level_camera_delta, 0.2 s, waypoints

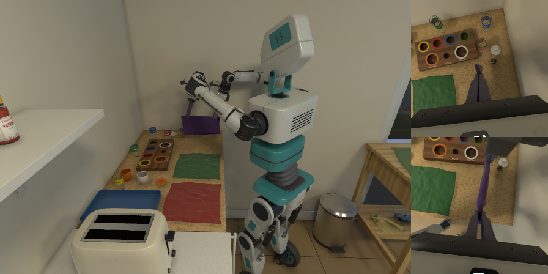R 47 539 1351, -31 95 3, 8 0 100, 9. L -129 537 1370, -31 95 2, 8 0 100, 2. Base. Camera 729, -1 45 89, 100 3 0

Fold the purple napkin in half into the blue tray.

R500500500499500500496 L500500500500501499498 B416500500
